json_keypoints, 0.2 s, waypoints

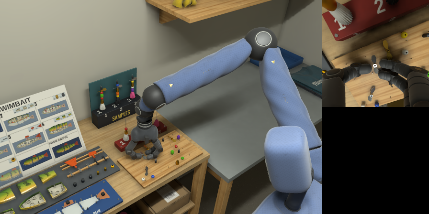R 671 80 894, 0 0 -100, -36 -93 0, 16, tips 0 -20 159, 15 18 160, -15 18 160. Base. Camera -211 671 1937, 65 -49 -59, -57 -82 5
{"arm": {"points": [671.1, 81.0, 1014.4, 677.5, 97.2, 894.4, 664.8, 63.7, 894.5], "thumb": [0.0, -20.1, 158.7], "index": [15.2, 18.5, 160.2], "middle": [-15.2, 18.1, 160.2]}, "base": [0.0, 0.0, 0.000]}

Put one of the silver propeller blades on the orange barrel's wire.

{"arm": {"points": [671.0, 81.2, 1014.6, 675.8, 93.1, 894.6, 666.4, 68.4, 894.6], "thumb": [0.0, -15.1, 158.6], "index": [15.2, 13.5, 160.2], "middle": [-15.2, 13.1, 160.2]}, "base": [0.0, 0.1, 0.000]}
